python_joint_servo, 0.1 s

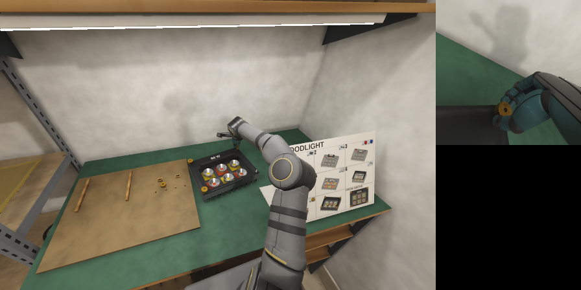R joints 44 51 52 69 -69 51 54, 638 -170 76, 0 0 -100, 82 -57 0, 21, tips 13 21 105, 18 55 106, 3 55 106. Torso joints 495. Base. Camera 22 131 620, 75 -24 -62, -31 -95 0
arm.servo_j([0.766, 0.885, 0.914, 1.211, -1.196, 0.892, 0.934])
arm.gripper.move(0.021)
arm.move_thumb(0.013, 0.021, 0.105)
arm.move_index(0.018, 0.055, 0.106)
arm.move_middle(0.003, 0.055, 0.106)
torso.move(0.495)
base.move(0.000, 0.000, 0.000)

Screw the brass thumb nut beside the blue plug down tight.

arm.servo_j([0.763, 0.889, 0.915, 1.203, -1.193, 0.899, 0.927])
arm.gripper.move(0.000)
arm.move_thumb(0.015, 0.041, 0.097)
arm.move_index(0.017, 0.043, 0.101)
arm.move_middle(0.004, 0.050, 0.103)
